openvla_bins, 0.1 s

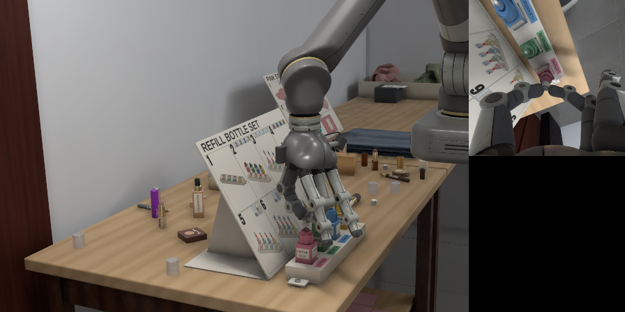R 139 121 1289, 4 97 23, 53 17 -83, 6, tips 0 -17 158, 30 108 171, 0 12 160, -30 97 176. Base. Camera 543, -3 -97 -24

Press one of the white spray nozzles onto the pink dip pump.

128 128 128 128 128 128 0 128 128 128 128 128 128 128 128 128 128 128 128 128 128 128
